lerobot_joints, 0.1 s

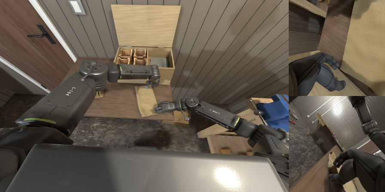R joints 31 52 -67 102 -56 39 79, 381 -81 24, 13 49 -86, -17 87 47, 26, tips 13 20 105, 20 58 106, 5 58 105, -8 34 55, -18 33 50. L joints 79 5 -108 67 61 -54 -27, 594 -16 49, 48 51 -71, -7 83 55, 40, tips 13 -13 104, 20 -65 105, 6 -66 105, -8 -33 55, -18 -32 50. Torso joints 754. Base. Head 3 57. Camera 123 2 610, 54 3 -84, 5 -100 0
{"right_j1.pos": 31.1, "right_j2.pos": 52.4, "right_j3.pos": -66.9, "right_j4.pos": 102.1, "right_j5.pos": -55.8, "right_j6.pos": 39.1, "right_j7.pos": 78.8, "right_grip.pos": 33, "right_thumb_x.pos": 13.0, "right_thumb_y.pos": 19.5, "right_thumb_z.pos": 104.9, "right_index_x.pos": 19.8, "right_index_y.pos": 58.4, "right_index_z.pos": 105.7, "right_middle_x.pos": 5.3, "right_middle_y.pos": 58.5, "right_middle_z.pos": 105.3, "right_ring_x.pos": -8.4, "right_ring_y.pos": 33.8, "right_ring_z.pos": 55.4, "right_little_x.pos": -18.2, "right_little_y.pos": 33.0, "right_little_z.pos": 49.7, "left_j1.pos": 78.8, "left_j2.pos": 4.5, "left_j3.pos": -108.0, "left_j4.pos": 67.1, "left_j5.pos": 61.4, "left_j6.pos": -54.5, "left_j7.pos": -26.5, "left_grip.pos": 49, "left_thumb_x.pos": 12.8, "left_thumb_y.pos": -13.1, "left_thumb_z.pos": 104.0, "left_index_x.pos": 19.7, "left_index_y.pos": -65.5, "left_index_z.pos": 104.7, "left_middle_x.pos": 5.5, "left_middle_y.pos": -65.6, "left_middle_z.pos": 104.9, "left_ring_x.pos": -8.2, "left_ring_y.pos": -33.4, "left_ring_z.pos": 55.4, "left_little_x.pos": -17.7, "left_little_y.pos": -32.4, "left_little_z.pos": 50.1, "t1.pos": 753.5, "forward.pos": 0.0, "left.pos": 0.0, "turn_left.pos": 0.0, "pan.pos": 2.9, "tilt.pos": 57.4}

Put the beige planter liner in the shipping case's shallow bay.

{"right_j1.pos": 34.8, "right_j2.pos": 52.9, "right_j3.pos": -70.2, "right_j4.pos": 103.3, "right_j5.pos": -61.1, "right_j6.pos": 38.2, "right_j7.pos": 84.8, "right_grip.pos": 33, "right_thumb_x.pos": 13.1, "right_thumb_y.pos": 19.6, "right_thumb_z.pos": 104.9, "right_index_x.pos": 19.7, "right_index_y.pos": 58.5, "right_index_z.pos": 105.7, "right_middle_x.pos": 5.2, "right_middle_y.pos": 58.4, "right_middle_z.pos": 105.3, "right_ring_x.pos": -8.5, "right_ring_y.pos": 34.6, "right_ring_z.pos": 54.8, "right_little_x.pos": -17.4, "right_little_y.pos": 33.0, "right_little_z.pos": 49.5, "left_j1.pos": 79.6, "left_j2.pos": 4.9, "left_j3.pos": -107.7, "left_j4.pos": 68.6, "left_j5.pos": 61.6, "left_j6.pos": -55.5, "left_j7.pos": -26.0, "left_grip.pos": 50, "left_thumb_x.pos": 12.9, "left_thumb_y.pos": -13.0, "left_thumb_z.pos": 104.0, "left_index_x.pos": 19.7, "left_index_y.pos": -65.3, "left_index_z.pos": 104.7, "left_middle_x.pos": 5.7, "left_middle_y.pos": -65.6, "left_middle_z.pos": 104.7, "left_ring_x.pos": -8.3, "left_ring_y.pos": -33.4, "left_ring_z.pos": 54.9, "left_little_x.pos": -17.2, "left_little_y.pos": -32.5, "left_little_z.pos": 49.4, "t1.pos": 753.5, "forward.pos": 0.0, "left.pos": 0.2, "turn_left.pos": 0.0, "pan.pos": 2.9, "tilt.pos": 57.4}
